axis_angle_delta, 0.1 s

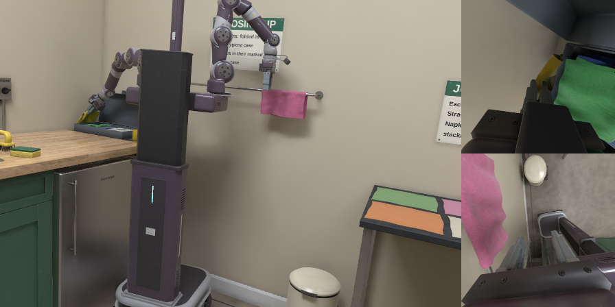R 173 -385 1273, 0 0 -100, -100 0 0, 53. L 385 781 1023, 12 72 -69, -11 -68 -73, 9. Base. Camera -1643 -740 1270, 95 26 -18, 28 -95 9

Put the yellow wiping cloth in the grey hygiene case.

right rotation: 0.99 0.13 -0.10 0.1
left position: 0.3 -1.0 -0.4; rotation: -0.86 0.11 0.49 0.1; gripper: 0.6
base: 0.0 0.0 0.0
